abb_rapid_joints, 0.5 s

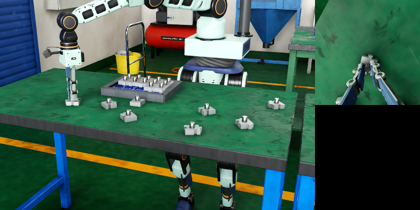R joints 26 75 -25 38 26 70 -4, 608 -389 37, 1 -1 -100, -62 -78 0, 17. Torso joints 404. Base. Camera 1763 445 480, -87 -36 -33, -38 92 0
MoveAbsJ [26.2,74.9,-25.0,37.6,25.7,70.2,-3.7], vmax, fine, tool0;
g_MoveTo 17.0;
Set_torso [404.0];
Set_base [0.0,0.0,0.0];

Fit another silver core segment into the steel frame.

MoveAbsJ [23.2,67.0,-27.5,48.2,27.7,68.6,-5.2], vmax, fine, tool0;
g_MoveTo 0.0;
Set_torso [403.1];
Set_base [0.0,0.1,0.0];
